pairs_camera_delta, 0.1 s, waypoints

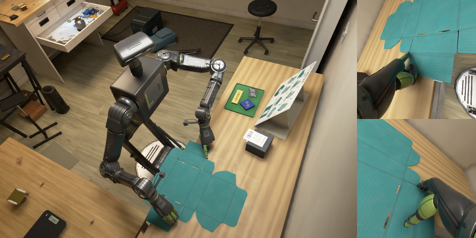R -53 462 1249, 8 57 82, 77 49 -42, 96, tips 15 -12 123, 20 105 124, 4 107 125, -13 107 122, -28 104 102. L 153 146 1481, 4 42 91, -26 -87 41, 0, tips 28 -83 88, 30 -148 92, 5 -40 64, -9 -38 58, -21 -38 54. Base. Camera 2138, -11 -60 -79

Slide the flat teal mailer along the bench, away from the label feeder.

R: position x=-4 y=+1 z=+5 rotation rx=+0.3 ry=-1.0 rz=+0.1 thumb thumb_x=+0 thumb_y=+0 thumb_z=+0 index index_x=+1 index_y=+0 index_z=+0 middle middle_x=-1 middle_y=-6 middle_z=+2 ring ring_x=+0 ring_y=+0 ring_z=+0 | L: position x=-5 y=-1 z=+3 rotation rx=+0.8 ry=+0.1 rz=+0.4 thumb thumb_x=+1 thumb_y=+0 thumb_z=+0 index index_x=+9 index_y=-3 index_z=-6 middle middle_x=+0 middle_y=+0 middle_z=+0 ring ring_x=+0 ring_y=+0 ring_z=+0 little little_x=+0 little_y=+0 little_z=+0 | base forward=+0 left=+0 turn_left=+0.0
